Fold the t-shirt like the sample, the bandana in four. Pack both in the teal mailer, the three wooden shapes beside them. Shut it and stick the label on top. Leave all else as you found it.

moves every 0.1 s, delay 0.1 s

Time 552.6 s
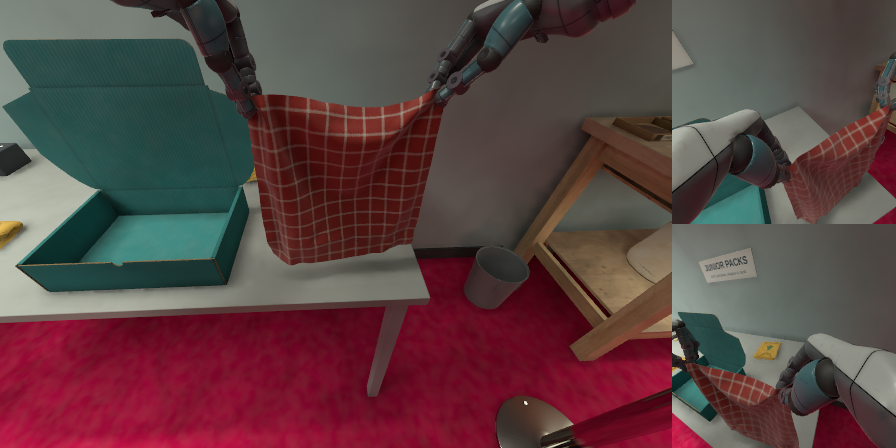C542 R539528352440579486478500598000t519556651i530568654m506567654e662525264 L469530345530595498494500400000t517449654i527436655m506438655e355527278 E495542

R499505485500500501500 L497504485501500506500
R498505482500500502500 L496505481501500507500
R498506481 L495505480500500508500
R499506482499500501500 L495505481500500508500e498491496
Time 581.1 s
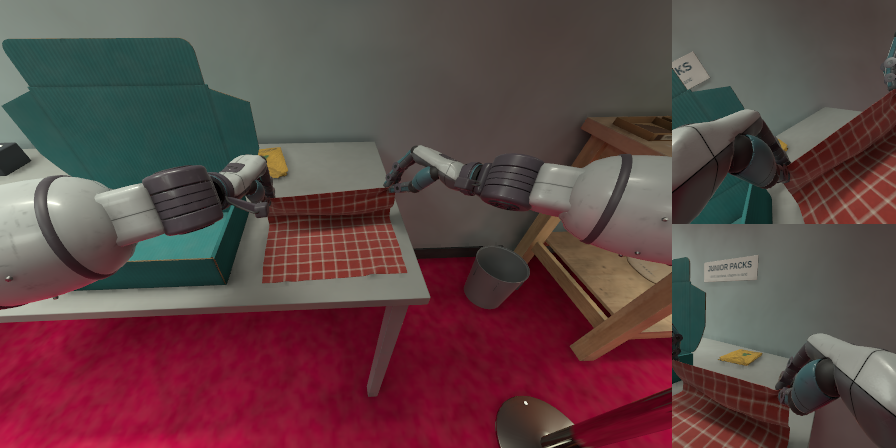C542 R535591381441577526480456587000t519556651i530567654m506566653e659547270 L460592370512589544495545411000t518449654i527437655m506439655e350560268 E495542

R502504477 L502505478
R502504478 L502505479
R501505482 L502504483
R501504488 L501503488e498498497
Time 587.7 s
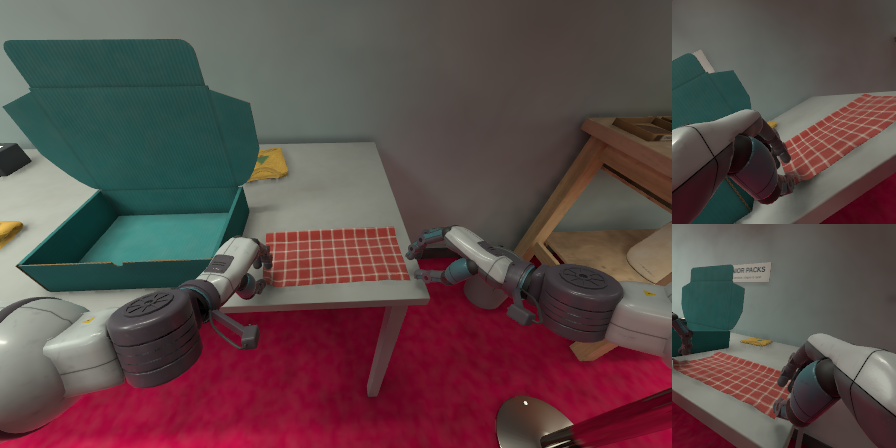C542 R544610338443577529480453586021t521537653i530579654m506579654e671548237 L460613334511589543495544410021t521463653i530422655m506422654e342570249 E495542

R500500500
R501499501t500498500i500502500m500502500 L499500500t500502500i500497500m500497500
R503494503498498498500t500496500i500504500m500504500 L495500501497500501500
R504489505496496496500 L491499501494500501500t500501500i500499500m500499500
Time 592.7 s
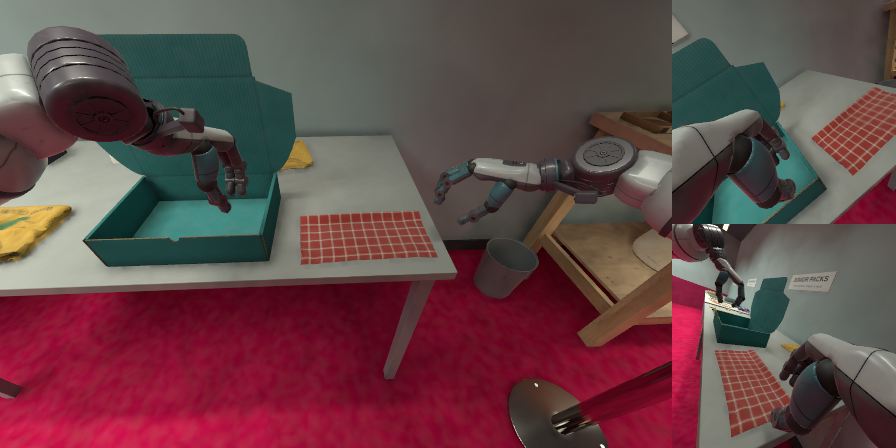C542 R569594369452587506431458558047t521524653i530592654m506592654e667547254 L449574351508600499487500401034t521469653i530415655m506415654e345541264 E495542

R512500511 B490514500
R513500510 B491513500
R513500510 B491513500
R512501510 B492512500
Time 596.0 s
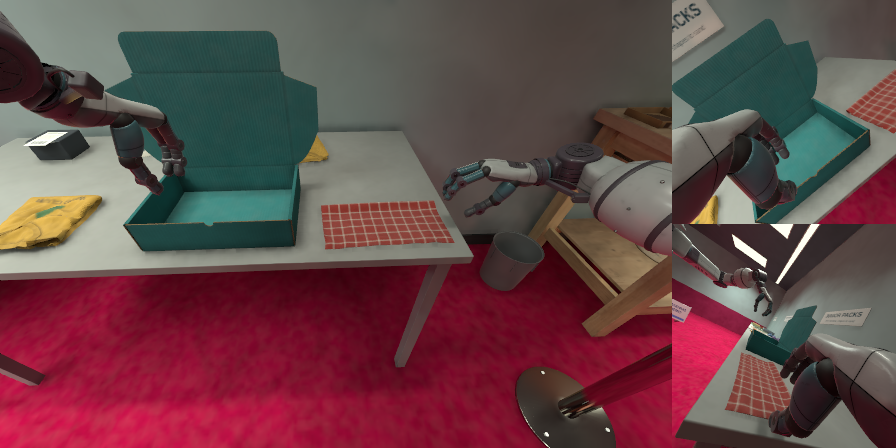C542 R580604385440580502421440516059t521518653i530598654m506598655e652569275 L418565355503600500490500401039t521472653i530412655m506412654e337537247 E495542

R498510506505488503500t500499500i500501500m500501500e477518522 L470491503
R498508504504491503500t500497500i500503500m500503500 L476493503
R498506503503493501500 L483495502500500501500
R500503502 L492497501
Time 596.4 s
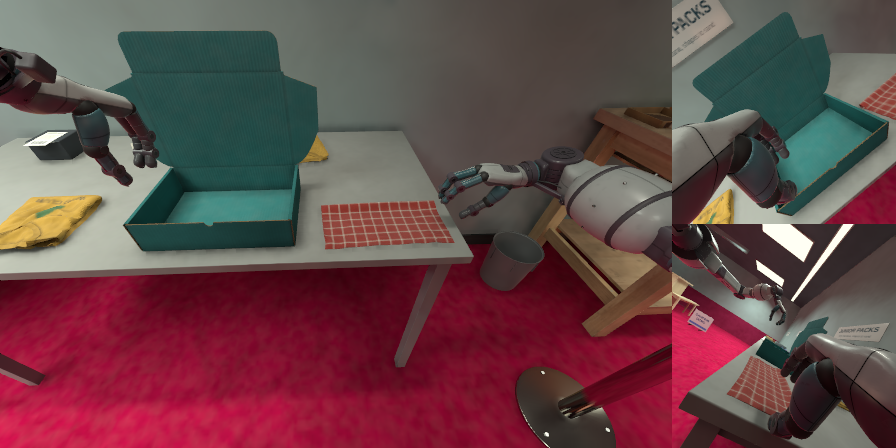C542 R579608387435576498424435499065t521515653i530601655m506601655e643577284 L406561356501600500491500400039t521472654i530412655m506412654e335536241 E495542

hold
R501500500500500500500
hold
R500501500t500498500i500501500m500501500
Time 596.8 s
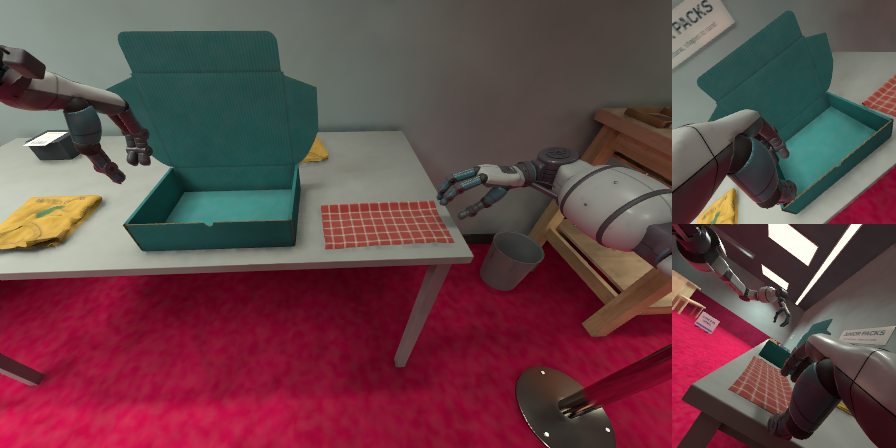C542 R579609387436576497424436496067t521514653i530602654m506602655e642577285 L404561356500600500491500400039t521472654i530412655m506412654e335536241 E495542

R500509501500500496500
R500517501500500492500
R500521501500500490500t500498500i500502500m500502500
R500520501500500491500
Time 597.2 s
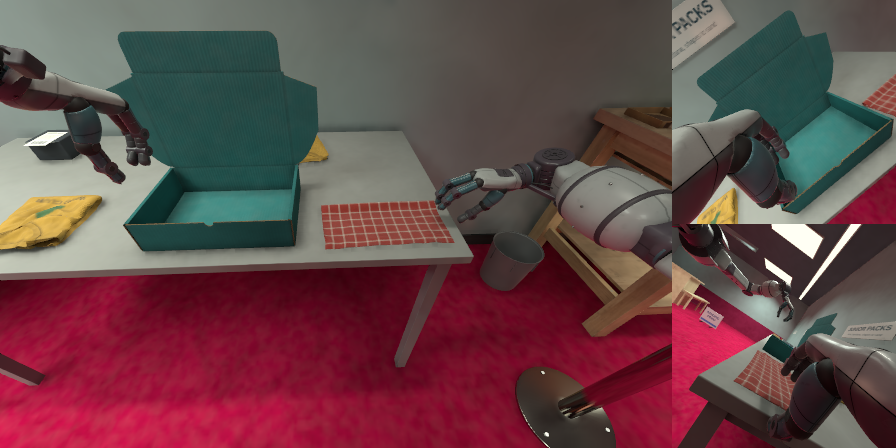C542 R579614387441581497419441496070t521513653i530603654m506603654e642577285 L404561356500600500491500400039t521472654i530412655m506412654e335536241 E495542

R500513501500500494500
hold
hold
hold
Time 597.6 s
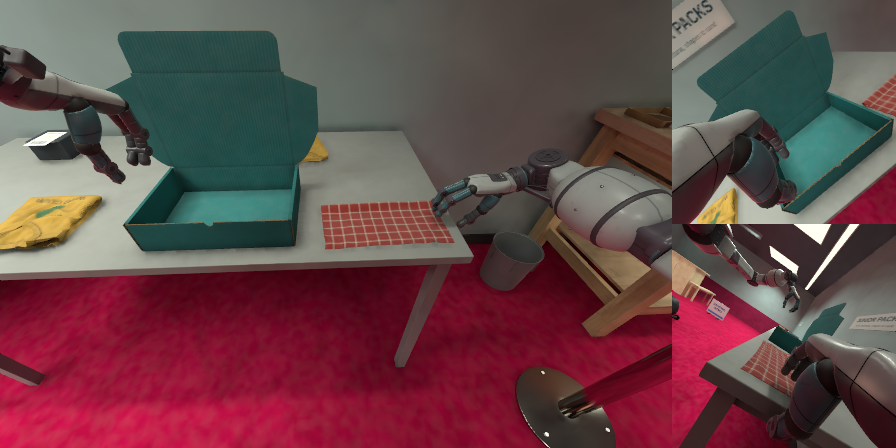C542 R579618388447585497415447496072t521512653i530604654m506605654e641577286 L404561356500600500491500400039t521472654i530412655m506412654e335536241 E495542

R500501500
R500503500
R500505500
R500505500
R500504500
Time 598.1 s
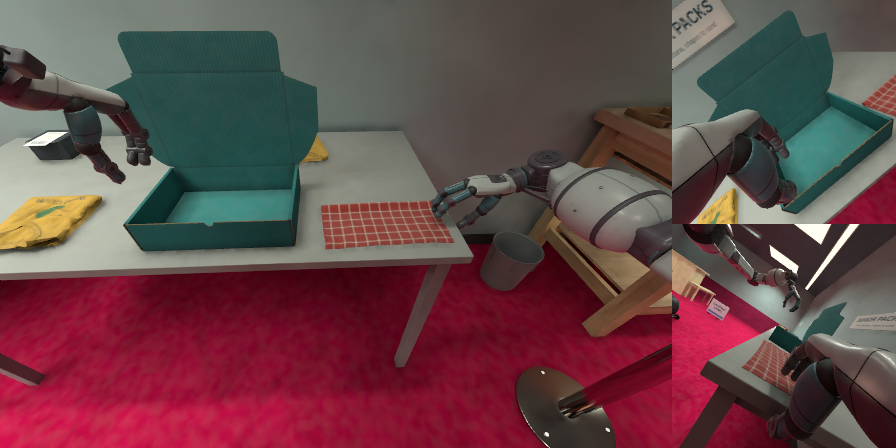C542 R579620388447585497415447496073t521511653i530604654m506605654e641577285 L404561356500600500491500400039t521472654i530412655m506412654e335536241 E495542

R500504500
R500504500
R500504500
R500504500
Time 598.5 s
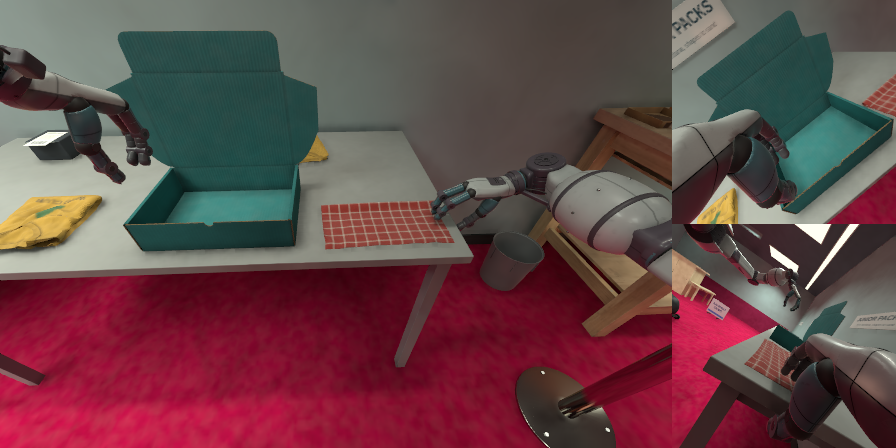C542 R579621388447585497415447496073t521511653i530604654m506605654e641578286 L404561356500600500491500400039t521472654i530412655m506412654e335536241 E495542

R500504500
R500504500
R500504500
hold
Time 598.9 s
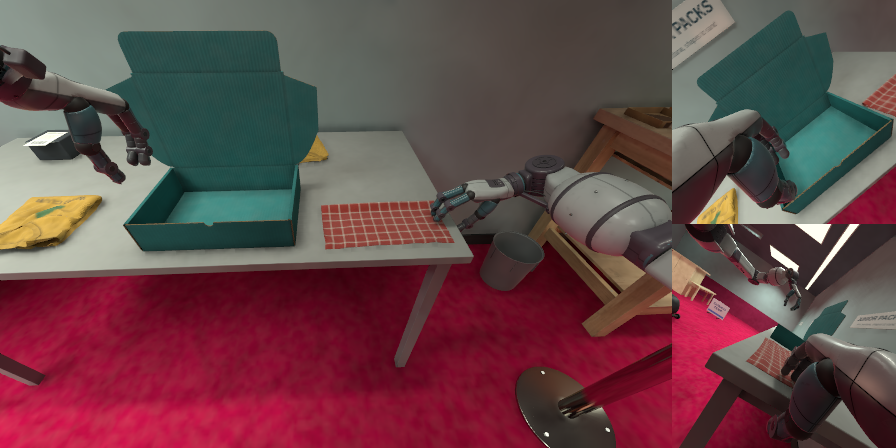C542 R579623388447585497415447496073t521511653i530604654m506605654e641579286 L404561356500600500491500400039t521472654i530412655m506412654e335536241 E495542

hold
hold
R499501500
R498502500e501497500
R497503500
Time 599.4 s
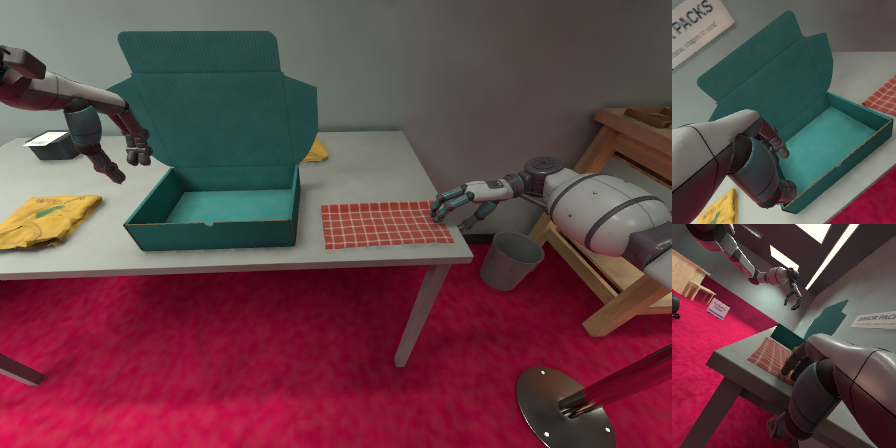C542 R579624388447585497415447496073t521511653i530604654m506605654e640579286 L404561356500600500491500400039t521472654i530412655m506412654e335536241 E495542

R499502500
R499503500
R500503500i499500500
R500500500
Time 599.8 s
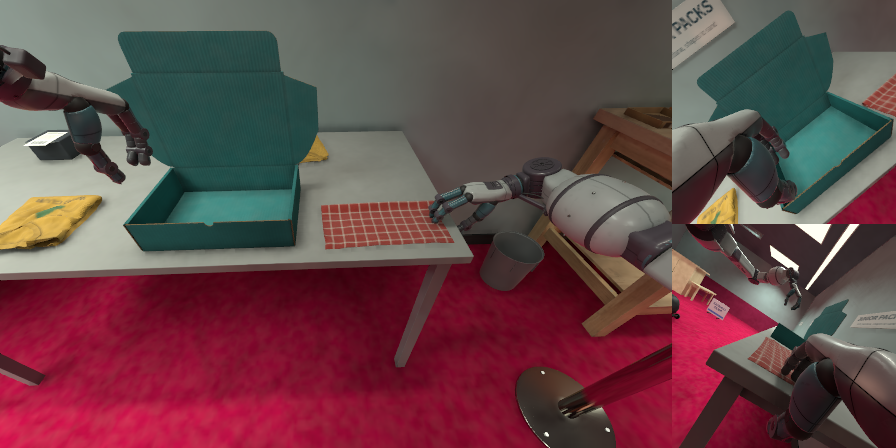C542 R579624388447585497416447496073t521511653i530605654m506606654e640579286 L404561356500600500491500400039t521472654i530412655m506412654e335536241 E495542

hold
Rm500499500
hold
hold
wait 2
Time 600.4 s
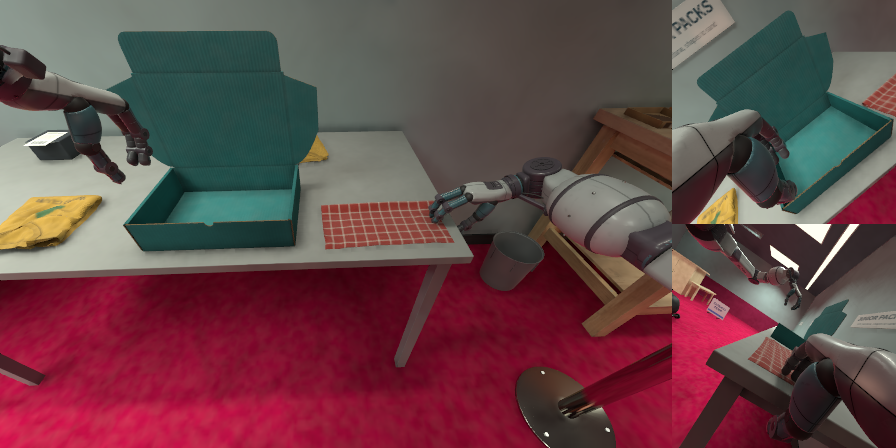C542 R579624388447585497415447496073t521511653i530605654m506605654e641578286 L404561356500600500491500400039t521472654i530412655m506412654e335536241 E495542

R500501500i501499500
R500502501
R500502501501501500500m501499500
Rt500501500i500498500
R501501500500500500500t500502500m500499500
R503501500500500501500t501506500i499495500m500498500
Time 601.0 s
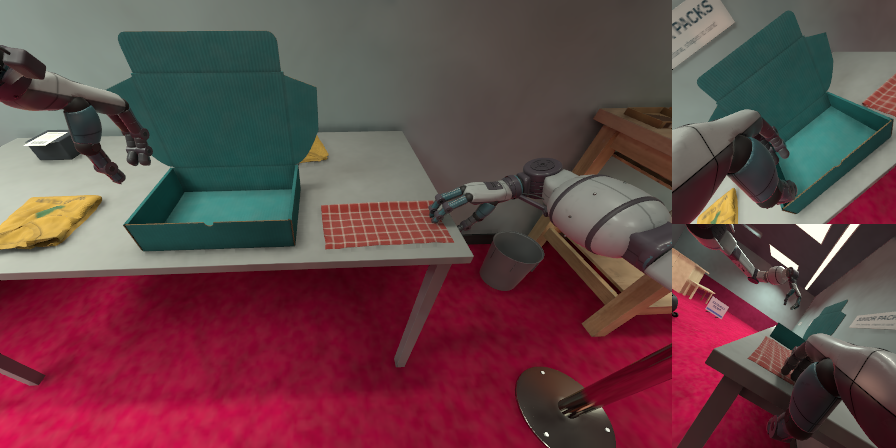C542 R579624388446584498416446496073t521512653i530605654m506605654e641579286 L404561356500600500491500400039t521472654i530412655m506412654e335536241 E495542

R504501500500500502500t500502500i500497500
R505501500500500502500t500501500i500498500m500499500
R504501500499500502500t500509500i500493500m500496500
R504501501499500502500t500502500i500497500m500498500
